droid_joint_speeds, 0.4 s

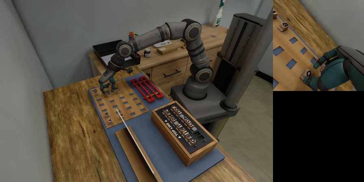R joints 14 20 14 86 6 39 -18, 588 14 56, 0 0 -100, 98 21 0, 10, tips 20 20 104, 17 57 105, 5 28 69. Torso joints 381. Base. Camera 601 609 550, -19 -73 -65, -96 27 -1

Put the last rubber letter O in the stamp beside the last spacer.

[0.02, 0.04, 0.02, 0.09, 0.02, -0.11, -0.06, 0.88, 0.000, 0.000, 0.000, 0.000, 0.000, 0.000, 0.000, 0.000, 0.000, 0.000, 0.000, 0.000, 0.000]
